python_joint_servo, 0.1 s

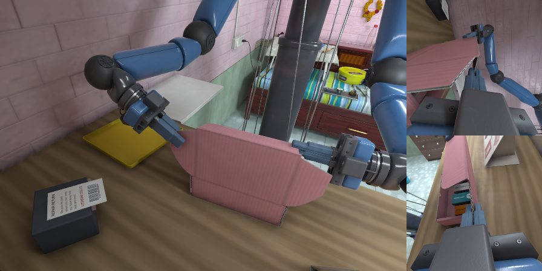R joints 20 35 57 55 -107 -98, 604 -219 980, 1 83 -56, 100 -1 -1, 6. L joints 5 24 57 89 -96 -29, 566 32 1008, -2 -100 0, -35 1 94, 2. Torso joints 743. Base. Camera 992 -31 1300, -77 -26 -58, -35 93 5
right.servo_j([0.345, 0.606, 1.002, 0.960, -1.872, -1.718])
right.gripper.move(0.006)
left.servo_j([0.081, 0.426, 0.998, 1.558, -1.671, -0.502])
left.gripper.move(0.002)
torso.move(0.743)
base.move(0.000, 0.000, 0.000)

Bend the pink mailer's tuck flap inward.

right.servo_j([0.346, 0.607, 0.999, 0.959, -1.872, -1.717])
right.gripper.move(0.000)
left.servo_j([0.082, 0.438, 0.955, 1.558, -1.664, -0.694])
left.gripper.move(0.000)
